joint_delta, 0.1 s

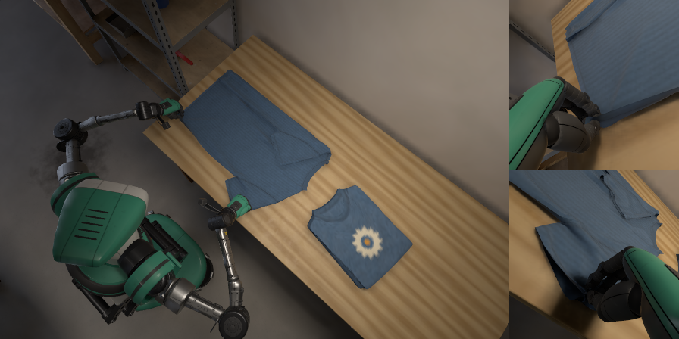R joints 110 79 -82 137 65 -73 57, 495 -218 823, 1 0 -100, 100 7 1, 0, tips 15 48 121, 22 57 125, 3 55 124, -12 51 121, -28 53 109. L joints 85 67 -56 112 58 -73 43, 613 275 816, 5 -1 -100, -100 -1 -5, 0, tips 14 -49 120, 21 -57 125, 3 -56 124, -13 -51 122, -28 -52 109. Torso joints 89. Base. Camera 361 -434 2077, 23 21 -95, 68 -74 0

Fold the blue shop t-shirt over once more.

R519479523473533473488500t507532478i497475488m502490495r500500500l500501500 L512488505486508485490500t507469480i498525488m501512495r500501500l500500500 B500500500
